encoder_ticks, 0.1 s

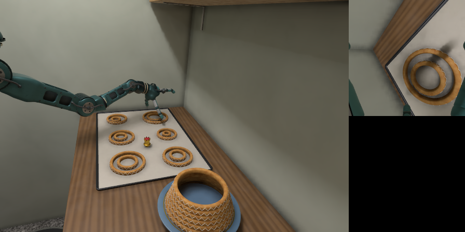R joints -2 51 54 -32 -32 -149, 817 -29 89, 58 -15 -80, -77 20 -60, 148, tips 0 -108 135, 95 55 137, -94 54 137. Torso joints 612. Base. Camera -3 -859 583, 68 60 -43, 68 -73 7
2023,2625,2665,1687,1679,356,148,0,-108,135,95,55,137,-94,54,137,612,0,0,2048

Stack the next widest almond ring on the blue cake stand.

2016,2638,2602,1638,1736,413,148,0,-108,135,95,55,137,-94,55,137,612,0,0,2048
